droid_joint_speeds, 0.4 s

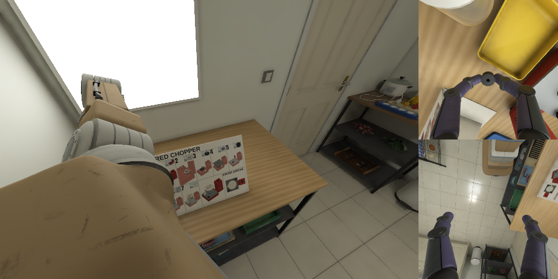R joints 150 -10 -146 63 -68 81 57, 410 -138 559, 0 0 -100, 0 100 0, 126, tips 0 -74 146, 0 74 147. L joints -44 94 -69 111 24 -17 17, -46 523 60, 0 0 -100, -38 92 0, 19, tips 0 17 146, 0 -18 146. Torso joints 683. Base. Head 57 40. Camera 59 75 722, 41 64 -65, 84 -54 0

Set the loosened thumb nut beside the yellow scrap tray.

[0.00, 0.00, 0.00, 0.00, 0.00, 0.00, 0.00, 0.00, 0.000, 0.000, 0.000, 0.000, 0.000, 0.000, 0.16, -0.35, 0.18, -0.20, -0.35, -0.12, -0.55, 0.97, 0.000, 0.000, 0.000, 0.000, 0.000, 0.000, 0.000, 0.000, 0.000, 0.000, 0.00, 0.00]
